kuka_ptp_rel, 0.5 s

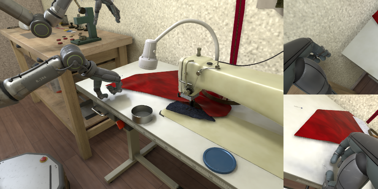R joints 9 -7 102 1 -70 -11, 604 -160 7, 5 1 -100, 98 21 5, 9, tips 21 37 128, 21 75 129, 8 52 88, -12 48 79, -26 47 71. L joints 39 16 101 13 -101 13, 729 267 254, 0 0 -100, -100 0 0, 114, tips 18 13 147, 25 -124 148, 5 -124 149, -15 -125 145, -33 -123 122. Torso joints 807. Camera 464 -863 414, 33 80 -50, 92 -40 -4

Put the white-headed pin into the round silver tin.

R: PTP_REL {A1 -0.01, A2 -0.35, A3 -1.92, A4 -1.05, A5 1.68, A6 0.61}
R: GRIP(9.4)
